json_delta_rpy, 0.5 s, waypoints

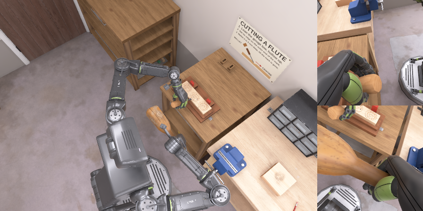R 279 50 1022, -34 14 -93, 93 21 -31, 0, tips 13 51 118, 20 40 121, 5 35 117, -11 44 118, -27 47 108. L 402 270 976, -37 -9 -92, -52 84 13, 26, tips -12 -22 119, 21 -59 124, 5 -66 125, -11 -72 122, -27 -67 109. Base. Camera 107 -254 2278, 14 39 -91, 93 -37 -2

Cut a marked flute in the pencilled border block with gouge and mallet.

{"right": {"position": {"x": 76.1, "y": 13.6, "z": -35.0}, "rotation": {"roll": -2.3, "pitch": -3.3, "yaw": -13.8}, "thumb": {"thumb_x": 5.9, "thumb_y": 27.5, "thumb_z": -16.1}, "index": {"index_x": -3.0, "index_y": -19.0, "index_z": -12.0}, "middle": {"middle_x": -0.6, "middle_y": -0.2, "middle_z": 0.4}, "ring": {"ring_x": -0.4, "ring_y": -0.5, "ring_z": 0.3}, "little": {"little_x": 1.0, "little_y": -1.0, "little_z": 0.0}}, "left": {"position": {"x": -0.3, "y": -0.2, "z": 0.6}, "rotation": {"roll": 0.0, "pitch": -0.1, "yaw": 0.0}, "grip": 0.11, "thumb": {"thumb_x": 15.5, "thumb_y": -34.0, "thumb_z": -7.7}, "index": {"index_x": -0.6, "index_y": 12.0, "index_z": -4.8}, "middle": {"middle_x": -0.3, "middle_y": 7.8, "middle_z": -2.8}, "ring": {"ring_x": 0.1, "ring_y": 4.9, "ring_z": -1.1}, "little": {"little_x": 0.6, "little_y": 3.6, "little_z": -0.2}}, "base": {"forward": 0.0, "left": 0.1, "turn_left": 0.0}}
